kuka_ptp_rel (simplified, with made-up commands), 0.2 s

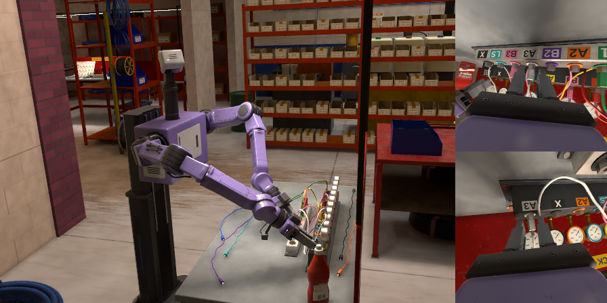R joints 104 37 41 71 -44 -10 -15, 739 -269 94, 70 30 -64, -39 92 0, 27. L joints 111 -10 36 83 -124 -39 129, 623 -69 62, 73 -22 -65, 30 96 1, 27. Torso joints 677. Base. Camera 1113 -1667 859, -42 86 -29, 91 42 -5

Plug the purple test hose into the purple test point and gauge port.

R: PTP_REL {A1 5.05, A2 1.43, A3 -4.49, A4 5.17, A5 -0.67, A6 1.30, A7 1.60}
L: PTP_REL {A1 2.62, A2 1.11, A3 0.78, A4 4.25, A5 0.34, A6 -1.27, A7 0.98}
